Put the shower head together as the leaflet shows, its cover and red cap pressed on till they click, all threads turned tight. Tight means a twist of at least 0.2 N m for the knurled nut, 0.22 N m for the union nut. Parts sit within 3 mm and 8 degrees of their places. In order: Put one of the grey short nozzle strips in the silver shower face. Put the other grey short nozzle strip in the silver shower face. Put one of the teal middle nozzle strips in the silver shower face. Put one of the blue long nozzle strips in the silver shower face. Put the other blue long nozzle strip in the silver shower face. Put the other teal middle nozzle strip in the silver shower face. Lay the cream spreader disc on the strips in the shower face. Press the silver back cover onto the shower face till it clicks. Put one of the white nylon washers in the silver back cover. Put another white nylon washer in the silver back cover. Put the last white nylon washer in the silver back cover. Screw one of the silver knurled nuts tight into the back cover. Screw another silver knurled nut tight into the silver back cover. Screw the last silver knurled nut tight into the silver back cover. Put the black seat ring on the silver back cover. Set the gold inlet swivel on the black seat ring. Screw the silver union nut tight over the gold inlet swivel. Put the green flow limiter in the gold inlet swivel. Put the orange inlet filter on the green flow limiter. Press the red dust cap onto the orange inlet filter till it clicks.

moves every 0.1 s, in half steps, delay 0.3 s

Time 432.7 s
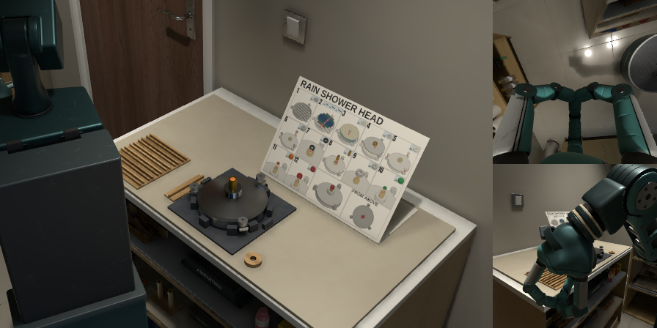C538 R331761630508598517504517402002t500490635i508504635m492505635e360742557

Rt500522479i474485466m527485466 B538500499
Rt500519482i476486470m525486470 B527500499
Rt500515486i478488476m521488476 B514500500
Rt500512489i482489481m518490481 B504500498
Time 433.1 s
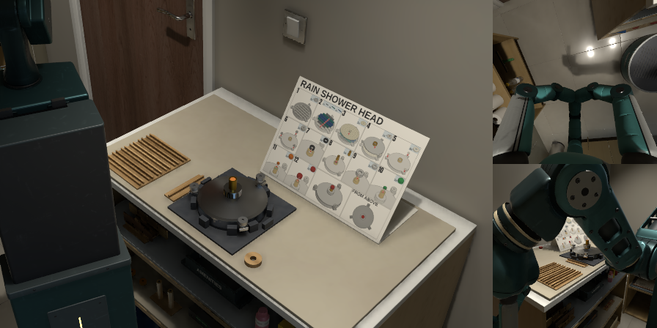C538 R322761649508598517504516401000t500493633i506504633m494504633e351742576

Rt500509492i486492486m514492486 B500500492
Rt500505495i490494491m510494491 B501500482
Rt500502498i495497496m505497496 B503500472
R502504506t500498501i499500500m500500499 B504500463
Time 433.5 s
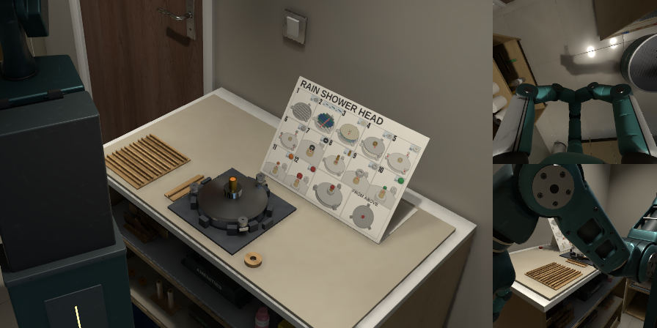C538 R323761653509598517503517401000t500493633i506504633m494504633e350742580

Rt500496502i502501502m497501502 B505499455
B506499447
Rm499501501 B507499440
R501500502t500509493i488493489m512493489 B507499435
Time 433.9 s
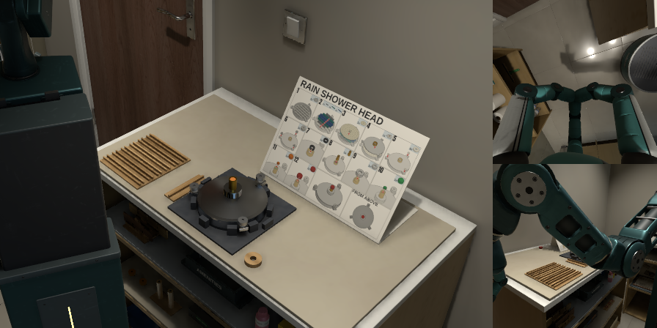C538 R339761662510598516492517402001t500491634i507504634m492504634e359742586

Rt500519484i477487475m523487475 B507499430
R503500500t500522479i474485466m527485466 B508499426
Rt500518483i477487472m524486472 B509499422
Rt500514487i480488478m520488478 B509499421
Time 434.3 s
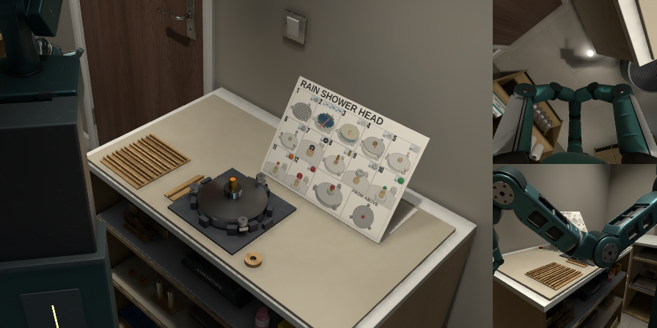C538 R370761674513598513473517405000t500493633i506504633m493504633e375742596

Rt500511490i483490483m517490483 B509499421
Rt500507493i487493488m513493488 B508499421
Rt500504496i492495493m508495493 B508499422
Rt500500499i496498497m503498497 B508499424
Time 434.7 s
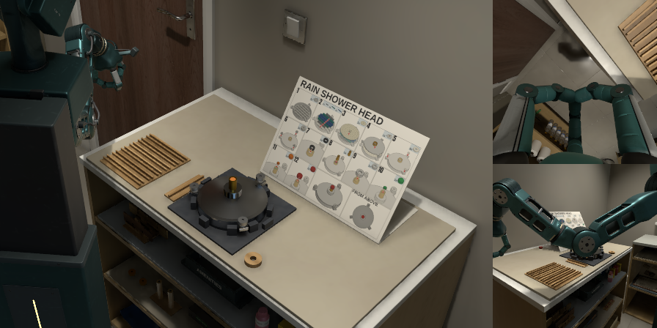C538 R412761680516598510451517414000t500493633i506504633m494504633e397742603

Rt500496501i502501501m498501501 B508499429
Rt500496502i502501502 B507499433
Rm498501501 B506499439
Rt500504498i496497497m505497496 B506499446
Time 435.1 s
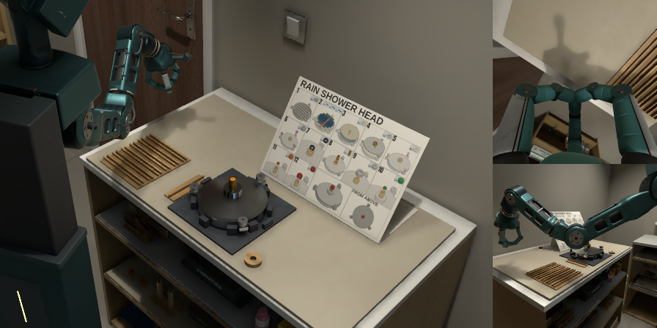C538 R452761676518598506433517428000t500491634i507504633m493504634e419742604

R497498500t500515489i483490483m517490483 B505499454
Rt500523480i475485468m526485469 B504499462
B503499470
R498500501t500516485i479488475m521488476 B502499479
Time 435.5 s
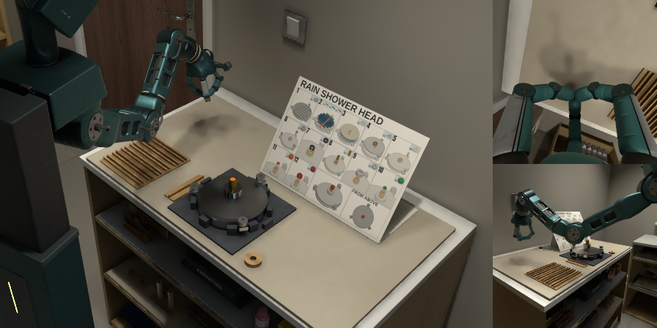C538 R481761666518598503421517442000t500493633i506504633m493504633e435742602

R498500501t500513488i482490480m518490481 B501499489
R496500501t500509492i486492486m514492486
Rt500506495i490494491m510494491
Rt500502498i495497495m506497496
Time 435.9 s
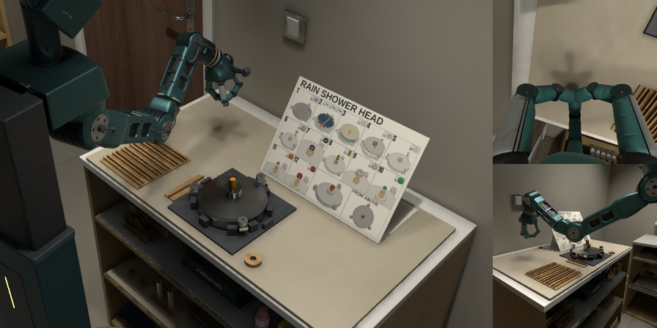C538 R490761662519598502417517446000t500494633i506504633m493504633e441742601

Rt500498500i500500499m501500499
Rt500496502i503502502m497501502
hold
hold
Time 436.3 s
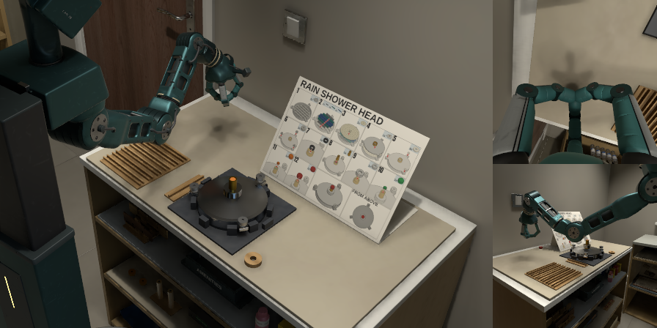C538 R489761662519598502418517446000t500491634i507504634m493504633e441742601

Rt500508494i489494491m511494491 B500500500
Rt500515489i481489482m518489483
Rt500503500i490494494m509495495
Rt500482516i513507516m487507516
Rt500445523i541524525m459524525
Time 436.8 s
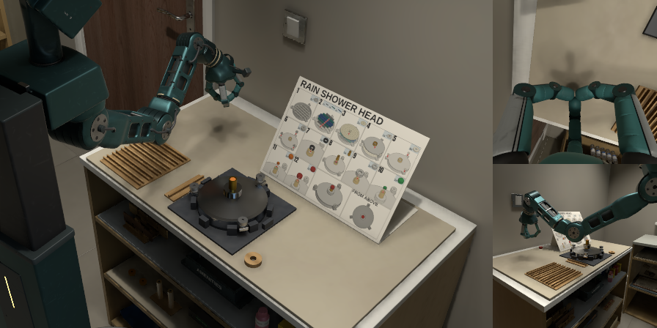C538 R489761662519598502418517446000t500492633i507504633m493504633e441742600

Rt500436518i561535518m439535518
Rt500445504i551529507
Rt500469496i533519495m469518496
Rt500485496i516509495m484509495
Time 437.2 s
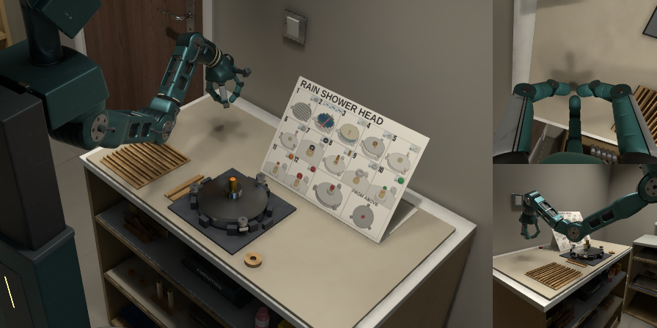C538 R489761662519598502417517446055t500459655i529517655m471517654e441742600

hold
Rt500503499i501501498m498501498
R500498500t500513500i494496499m505497500
R500494500t500515500i490494499m510494500
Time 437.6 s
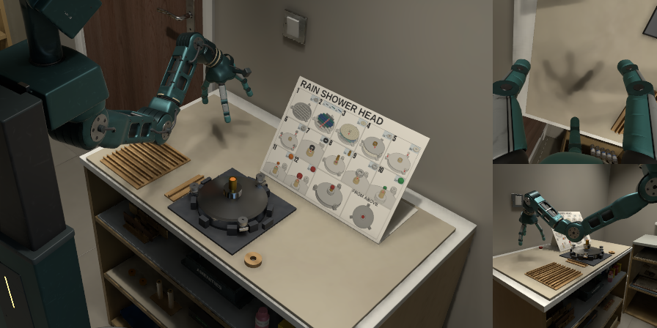C538 R489761662519598502417517446148t500416653i572542654m429541653e441742601

R500492500t500511500i491495500m509495500
R500492500t500506500i491495500m509495500
R500494500t500503500i490494500m509495500
R500494500t500503500i491495500m509495500
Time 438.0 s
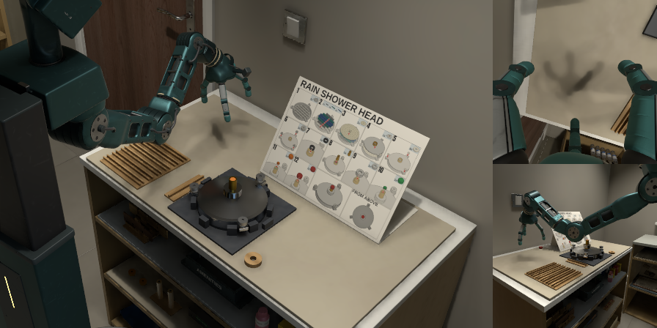C538 R489760663519598502418517446131t500429653i565538653m435538653e441741601

R500494500t500504500i491495500m509495500
R500494500t500506500i490494500m509495500
R499494498t500507500i490494500m510495500
R500494500t500508500i490494500m510494500
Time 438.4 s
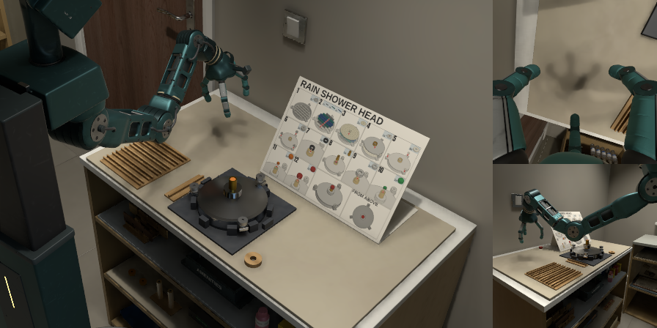C538 R489759663519598502418517446112t500434653i555531653m445532653e442741601

R500494500t500508500i490494500m510494500
R500490500t500508500i490494500m510494500
R503462498t500508500i489494500m510494500
R508434494t500509500i489494500m511494500
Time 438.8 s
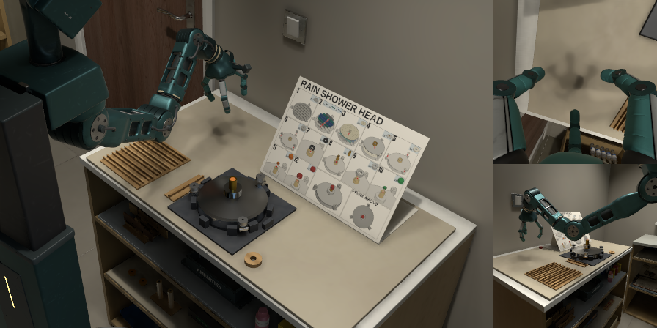C538 R489757663519598502418517446088t500443653i543525653m456525653e442740602

R532436479501502494500t500512500i489494500m511494500
R556454465502506489500t500512500i489494500m511493500
R578478471502506486500t500513500i489494500m511493500
R592492486502506486500t500513499i489493499m512493499
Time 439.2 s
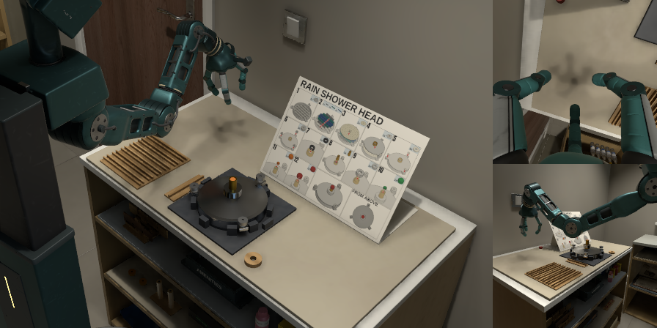C538 R491748662519598502418517446063t500453653i531518653m468518653e444735604

R595500504502504489500t500513499i489494499m511493499
R594500519501504492500t500513500i495497500m505497500
R592500529501504492500t500512500i496498500m504497500
R588502531503502490500t500506500i499499500m501499500
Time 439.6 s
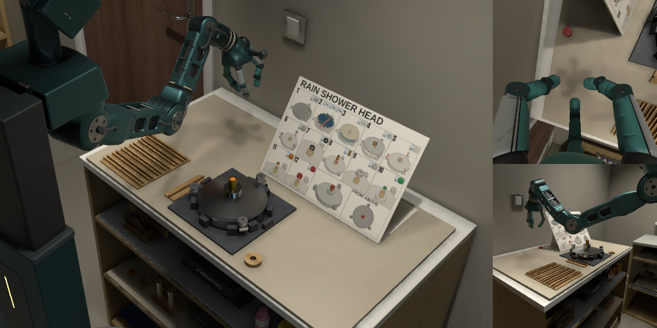C538 R509743656529596502417526450032t500470653i518510653m482511653e452732601

R576504531504502492500t500509495i485491492m515491492
R565506527502502493500t500502500i499499500m501499500
R547512520t500506498i493496496m507496496
R526522511502500496500t500517492i481489486m519489486
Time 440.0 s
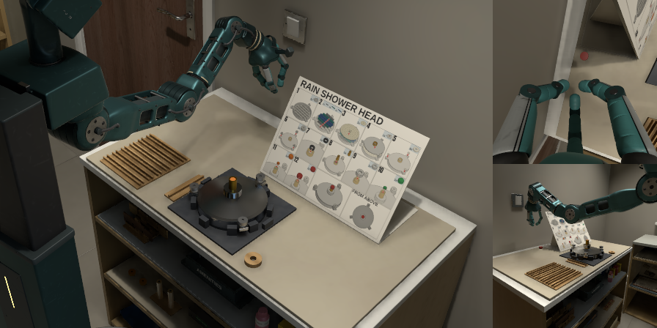C538 R529744662534594502418531452016t500482652i513508652m487508652e460717603

R509522506t500498501i504502502m496502502
R501512504t500499501i499499500m501499500
Rt500495504i507504504m493504504
Rt500498502i505503502m496503502
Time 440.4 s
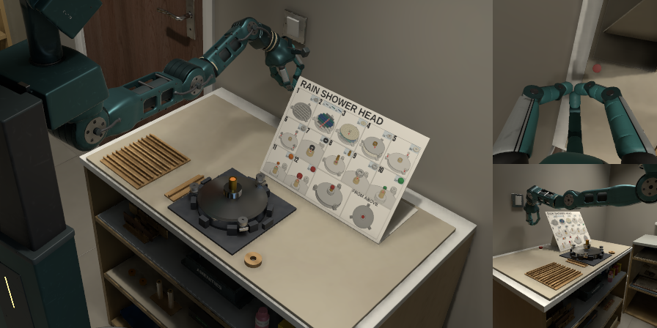C538 R537747665537593502418533453000t500492649i506503649m494503649e463707603

R500500500
hold
R500504500
R500514500e500512500
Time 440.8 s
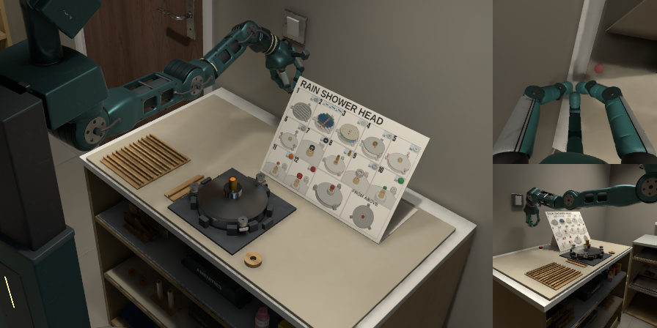C538 R537748666537593502418534453010t500486652i511506652m489506652e463707603

R500530500e500526500
R500544500e500538500
R500544500e500540500
R500536500e500534500
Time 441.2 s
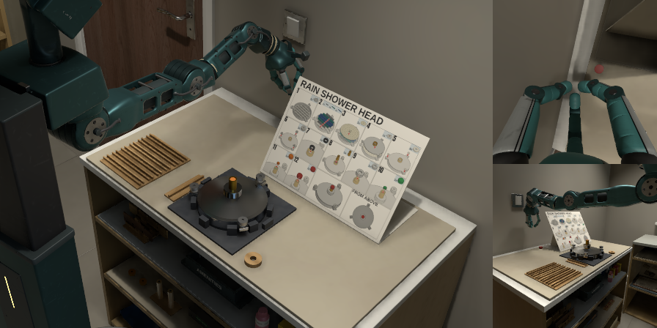C538 R537751665537593502418534453012t500486652i513507652m488507652e463710603

R500530500e500530500
R500528500e500528500
R500530500e500530500
R500528500e501532502
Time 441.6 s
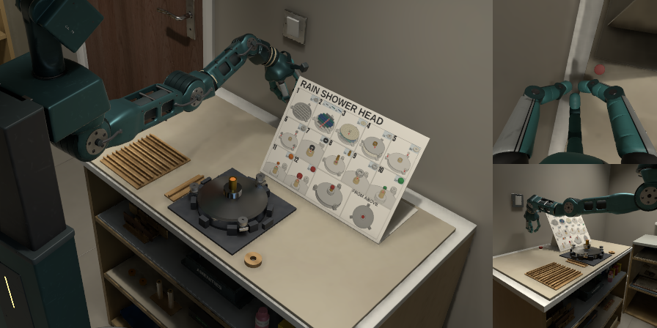C538 R537760666537593502418534453012t500486652i513507652m488507652e463718603

R500532500e500534500
R500528500e500532500
R500516500e501522502
hold
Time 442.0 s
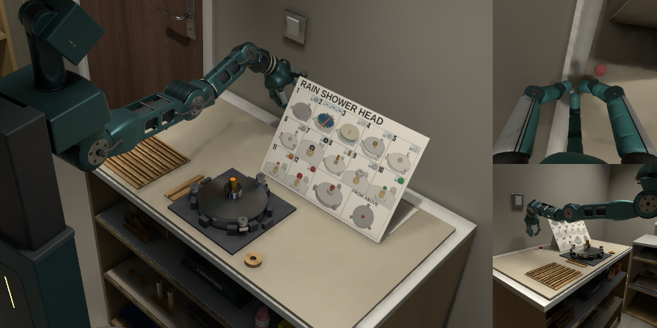C538 R538766666537593502418534453012t500486652i513507652m488507652e463725603

hold
hold
hold
R500510493
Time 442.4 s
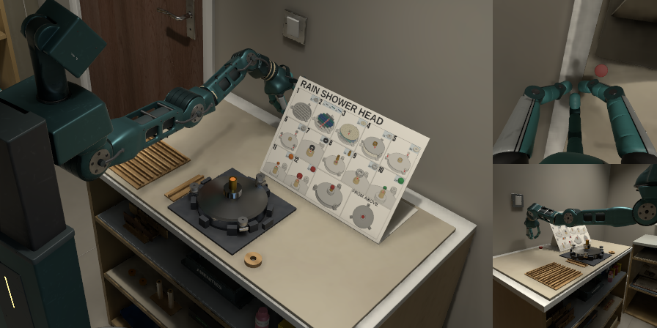C538 R538769666537593502418534453012t500486652i513507652m488507652e463728603

R498518484
R498530477
R499536476
R501534484
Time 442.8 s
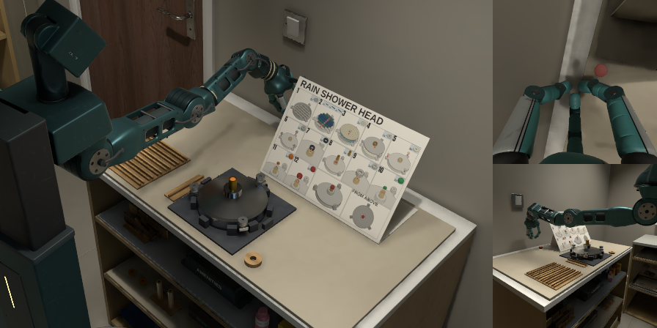C538 R537770665537593502418534453012t500486652i513507652m488507652e462734602

R501524494
R499512498
hold
R500500500
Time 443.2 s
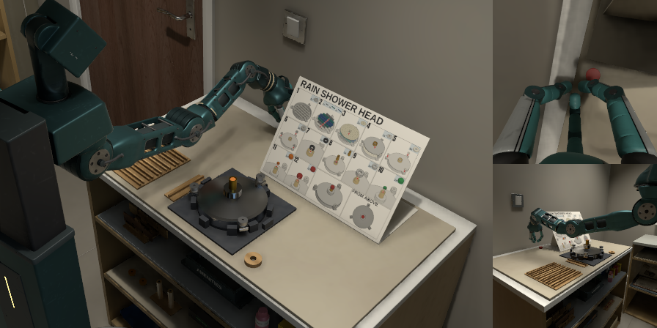C538 R537777661537593502418534453012t500486652i513507652m488507652e462742600

hold
R503500500
R516504491
R530510483
R536518478
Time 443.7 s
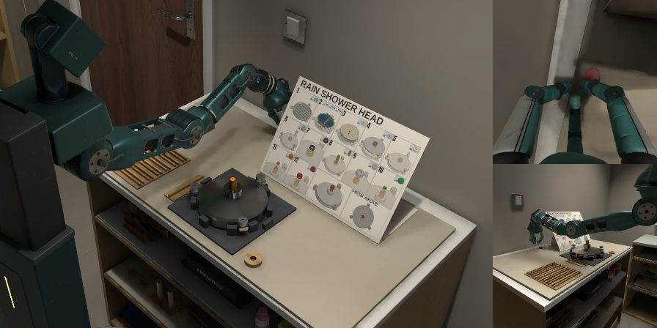C538 R537778661537593502418534453012t500486652i513507652m488507652e462742599

R534524479
R520528487
R504530495
R485524496
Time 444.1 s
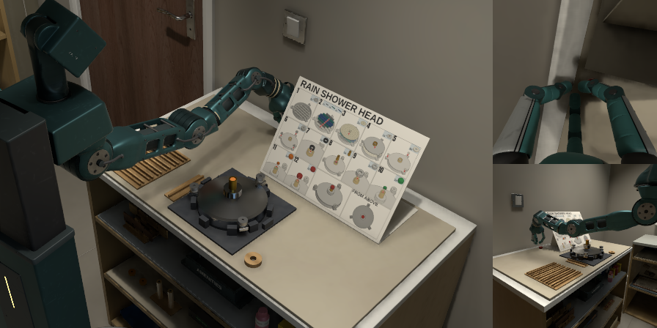C538 R543781657537593502418534453012t500486652i513507652m488507652e466741597

R470514497
R462504496
R457500492
R455500494
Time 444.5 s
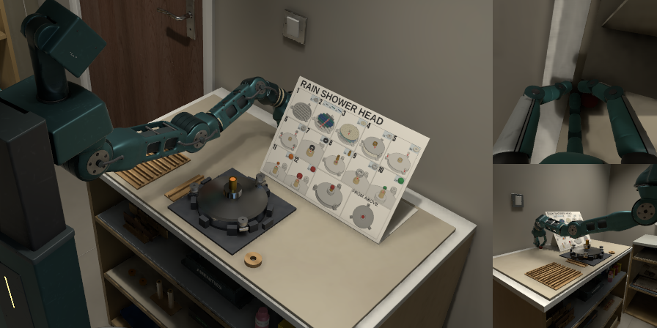C538 R543786655537593502418534453012t500486652i513507652m488507652e464748596

R457500492
R458500494
R458502494
R460502493
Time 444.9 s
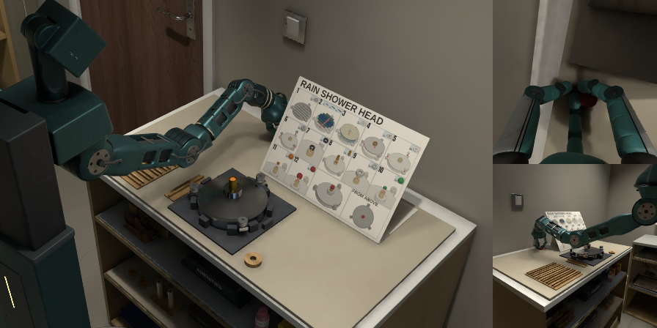C538 R534786654538593502419534453012t500486652i513507652m488507652e458758594

R458498494
R464494495
R472488496
R487476500
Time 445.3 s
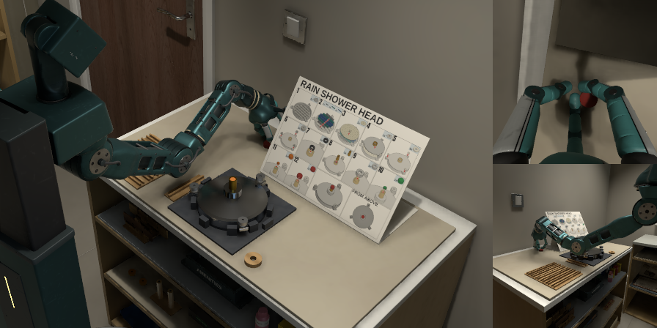C538 R524787653538593503419534453012t500486652i513507652m488507652e453765593

R502470503
R505480504
R503494500
hold
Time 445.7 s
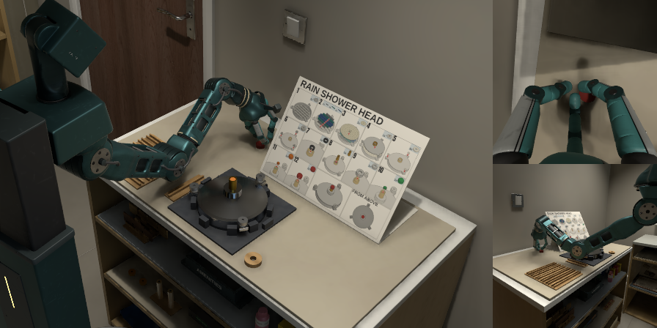C538 R520783652538593502419534453012t500486652i513507652m488507652e451764594

hold
R500482500t500494500i505503500m495503500
R500462500t500488500i510506500m490506500
R500442500501504502500t500486500i512507500m488507500
R499434498504508505500
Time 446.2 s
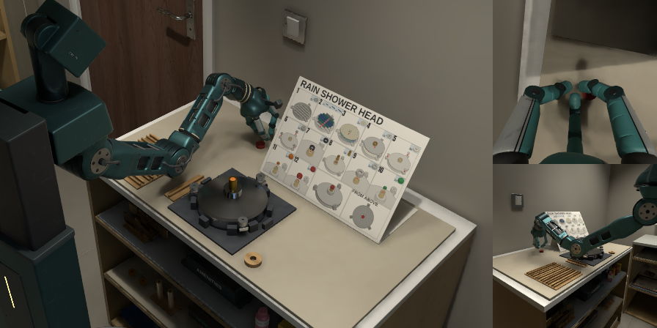C538 R520780653537593502418534453013t500485652i513508652m487507652e452763594

R499446498504518509500
R498464497507526512500
R496478498510530513500
R496486495510532513500
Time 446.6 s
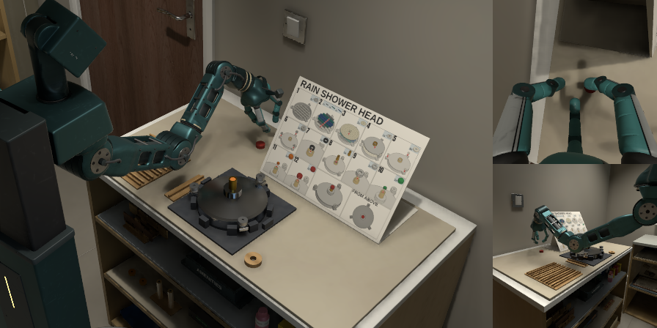C538 R520768652535594502416533458039t500472652i524514652m477514652e455755598

R496492495508532514500
R496494495506532515500
R496496495505532514500
R496498495505532514500
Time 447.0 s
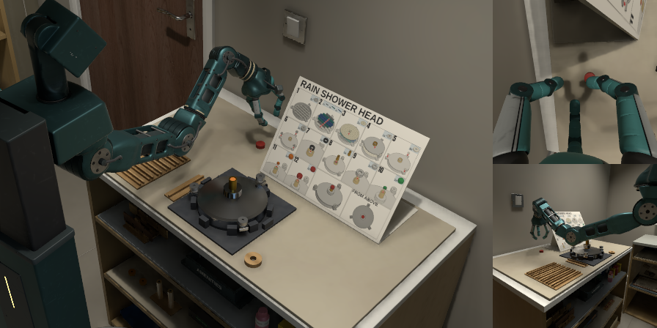C538 R519764652526597502405526481041t500471652i525515652m475514652e457747601

R496500498505532514500
R496502498504532512500
R496504495502532513500
R496508495501532514500
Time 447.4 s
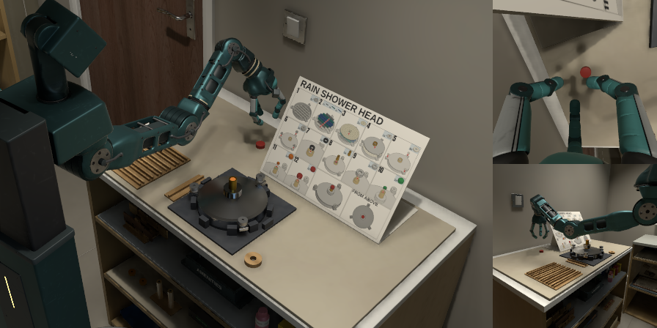C538 R518763651516599501401516506041t500471652i525515652m475514652e459739603

R496514498501532514500
R496522498501530512500
R498540497500522507500
R498556497499514506500
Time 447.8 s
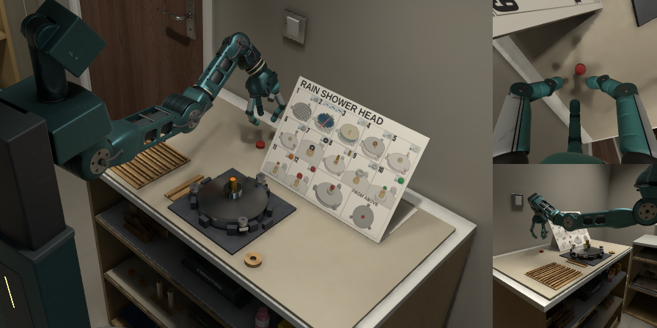C538 R517765650506600500405505530041t500471652i525515652m475514652e461728604

R499554498
R500540500
R501520502
R500506500
